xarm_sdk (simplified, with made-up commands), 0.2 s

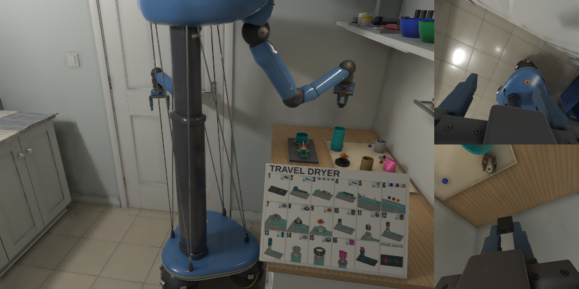R 648 -353 1056, 40 17 -90, -39 92 0, 23. L 80 564 928, 0 0 -100, 80 -60 0, 94. Base. Camera -923 -1092 1547, 61 67 -42, 74 -67 0
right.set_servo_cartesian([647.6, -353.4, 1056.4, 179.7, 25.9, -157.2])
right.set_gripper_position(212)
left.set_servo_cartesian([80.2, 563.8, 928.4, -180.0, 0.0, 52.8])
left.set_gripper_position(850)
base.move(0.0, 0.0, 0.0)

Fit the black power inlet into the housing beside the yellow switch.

right.set_servo_cartesian([638.4, -346.4, 1017.1, 179.8, 26.0, -157.0])
right.set_gripper_position(4)
left.set_servo_cartesian([80.1, 563.8, 928.5, -180.0, 0.0, 52.8])
